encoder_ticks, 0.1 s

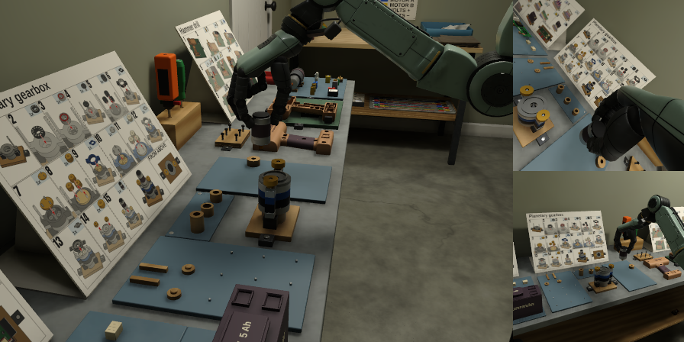R joints 31 10 112 15 -88 -22, 563 -206 146, 0 0 -100, 100 -8 0, 29, tips 20 31 148, 31 79 150, 9 78 150, -14 51 67. Torso joints 766. Camera 753 659 437, -19 -89 -42, -98 21 0
2399,2162,3321,2222,1047,1796,29,20,31,148,31,79,150,9,78,150,-14,51,67,766

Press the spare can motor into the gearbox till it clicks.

2330,2146,3378,2186,1017,1863,14,23,61,138,29,64,145,8,62,143,-14,51,67,766
